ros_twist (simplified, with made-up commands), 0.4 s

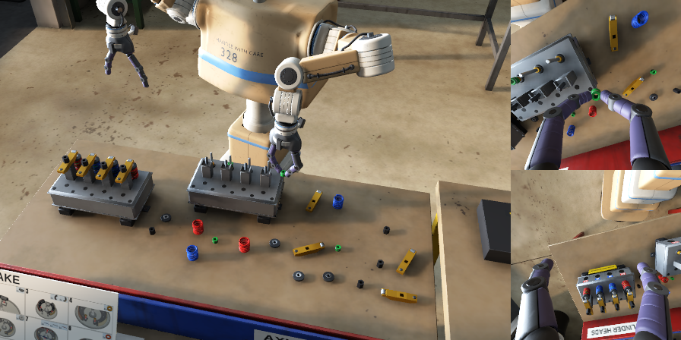R 324 -305 299, 0 0 -100, 0 100 0, 126, tips 0 -74 146, 0 74 147. L 370 268 192, 1 1 -100, 10 99 1, 11, tips 0 14 145, 0 -13 145. Base. Camera 1304 674 1142, -65 -34 -68, -47 88 1

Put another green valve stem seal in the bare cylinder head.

right_twist: {linear: {x: 0.000, y: -0.002, z: -0.001}, angular: {x: 0.00, y: 0.00, z: 0.00}}
right_gripper: {position: 0.126}
right_thumb: {thumb_x: 0.000, thumb_y: 0.000, thumb_z: 0.000}
right_index: {index_x: 0.000, index_y: 0.000, index_z: 0.000}
left_twist: {linear: {x: -0.068, y: -0.215, z: 0.017}, angular: {x: -0.01, y: 0.00, z: 0.04}}
left_gripper: {position: 0.000}
left_thumb: {thumb_x: 0.000, thumb_y: 0.000, thumb_z: 0.000}
left_index: {index_x: 0.000, index_y: 0.000, index_z: 0.000}
cmd_vel: {linear: {x: 0.000, y: 0.000}, angular: {z: 0.000}}
